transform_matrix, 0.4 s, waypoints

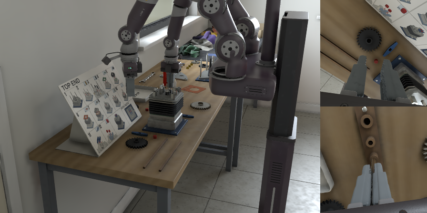R 420 -241 93, 0 -1 -100, -100 0 0, 6. L 417 263 220, -1 0 -100, 50 -87 0, 26. Base. Camera -159 1514 694, 32 -88 -36, -94 -34 0
right matrix: 0.003 -1.000 -0.002 0.420 -1.000 -0.003 -0.006 -0.241 0.006 0.002 -1.000 0.093; gripper: 0.006
left matrix: 0.869 0.496 -0.009 0.417 0.496 -0.869 -0.003 0.263 -0.009 -0.002 -1.000 0.220; gripper: 0.026
base: 0.000 0.000 0.000

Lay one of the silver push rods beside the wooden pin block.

right matrix: 0.003 -1.000 -0.006 0.421 -1.000 -0.003 0.003 -0.242 -0.003 0.006 -1.000 0.091; gripper: 0.016
left matrix: 0.868 0.496 -0.009 0.417 0.496 -0.869 -0.003 0.263 -0.010 -0.002 -1.000 0.219
